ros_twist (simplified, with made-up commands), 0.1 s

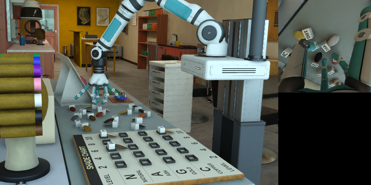R 545 -295 57, 0 0 -100, -6 100 0, 46, tips 0 -31 147, 112 -37 129, 18 25 146, -19 25 146, -113 -37 129. Base. Camera 684 1479 433, -19 -96 -18, -98 19 2

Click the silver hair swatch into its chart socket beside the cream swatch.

twist: {linear: {x: -0.001, y: 0.007, z: -0.005}, angular: {x: 0.00, y: 0.00, z: 0.00}}
gripper: {position: 0.046}
thumb: {thumb_x: 0.000, thumb_y: 0.000, thumb_z: 0.000}
index: {index_x: 0.000, index_y: 0.000, index_z: 0.000}
middle: {middle_x: 0.000, middle_y: 0.000, middle_z: 0.000}
ring: {ring_x: 0.000, ring_y: 0.000, ring_z: 0.000}
little: {little_x: 0.000, little_y: 0.000, little_z: 0.000}
cmd_vel: {linear: {x: 0.000, y: 0.000}, angular: {z: 0.00}}
